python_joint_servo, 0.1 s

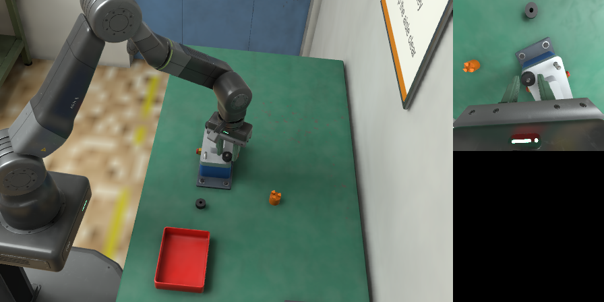R joints -34 44 83 0 53 141, 531 238 106, 0 0 -100, -96 29 0, 34. Torso joints 513. Base. Camera 591 -696 1175, -4 66 -75, 99 14 6
arm.servo_j([-0.592, 0.771, 1.441, -0.002, 0.929, 2.456])
arm.gripper.move(0.034)
torso.move(0.513)
base.move(0.000, 0.000, 0.000)

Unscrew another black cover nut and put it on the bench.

arm.servo_j([-0.590, 0.771, 1.441, -0.002, 0.931, 2.447])
arm.gripper.move(0.000)
